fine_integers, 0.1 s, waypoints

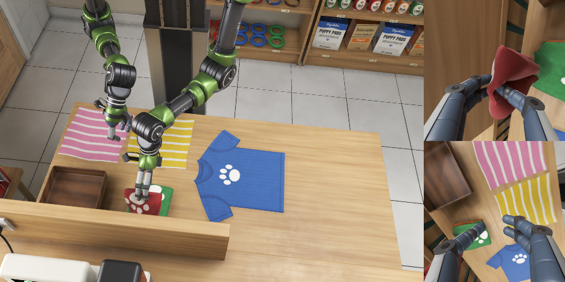R 336 -151 232, -1 0 -100, -94 34 1, 29, tips 0 -24 146, 12 22 147, -12 22 147. L 566 -36 223, 78 -8 -62, -62 6 -79, 1, tips 0 8 143, 12 -11 146, -12 -9 145. Base. Camera 1097 177 1356, -56 -1 -83, -6 100 4
33602,-15142,23200,17998,-25698,-57,2922,0,-2400,14560,1152,2215,14666,-1152,2249,14653,56599,-3603,22251,-16102,17744,-8635,76,0,788,14295,1152,-1121,14627,-1151,-876,14496,0,0,0

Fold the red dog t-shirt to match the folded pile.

33633,-15144,23189,18082,-25634,12,2880,0,-2278,14550,1152,2226,14661,-1151,2249,14647,54229,-2685,22103,-16383,17728,-8388,0,0,-164,13873,1152,-94,14175,-1151,-52,14139,-30,-3,0
